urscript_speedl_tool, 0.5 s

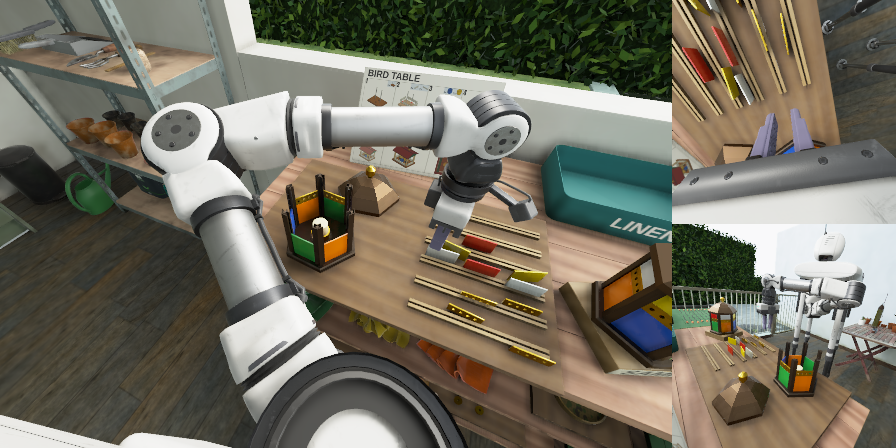R 192 391 308, 0 100 0, -50 0 -87, 20. Base. Camera 577, 0 75 66, 100 0 0

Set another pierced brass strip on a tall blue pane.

speedl(in_tool([0.181, 0.046, 0.136, 0.00, 0.00, 0.00]), a=5)
rq_move(208)
set_base([0.000, 0.000, 0.000])
